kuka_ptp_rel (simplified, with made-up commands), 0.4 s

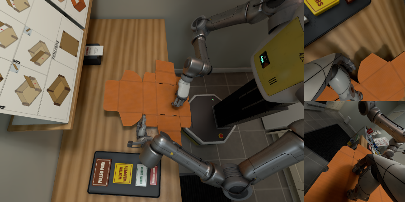R joints 31 35 -66 127 27 -62 2, 460 7 11, 25 -1 -97, 17 98 4, 55, tips 13 15 134, 25 86 135, 6 86 134, -11 87 131. L joints 35 37 -28 90 77 -74 113, 682 148 69, -1 -97 -25, -24 -24 94, 69, tips 12 -8 134, 24 -94 136, 7 -94 135, -11 -94 131. Torso joints 786. Base. Camera 654 307 814, -4 -34 -94, -100 5 3

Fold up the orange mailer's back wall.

R: PTP_REL {A1 1.71, A2 1.06, A3 1.15, A4 1.23, A5 2.39, A6 -0.93, A7 0.28}
R: GRIP(56.7)
R: SET_index({index_x 0.8, index_y 1.2, index_z 0.9})
R: SET_middle({middle_x 0.3, middle_y 0.6, middle_z 0.9})
L: PTP_REL {A1 1.07, A2 -3.46, A3 -2.41, A4 1.24, A5 -3.80, A6 1.00, A7 4.40}
L: GRIP(69.9)
